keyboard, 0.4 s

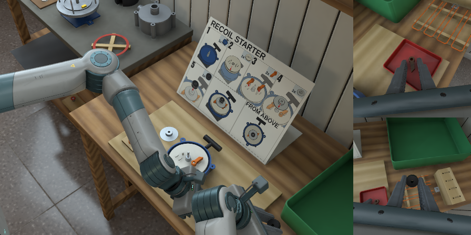R 227 905 431, 60 77 22, 34 0 -94, 29. L 121 1051 531, 64 76 -9, -14 0 -99, 26. Base. Camera 1089, 0 76 65, 100 0 0

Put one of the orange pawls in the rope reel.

R> x8 L> a15 r42 w13 i4 e5 j2
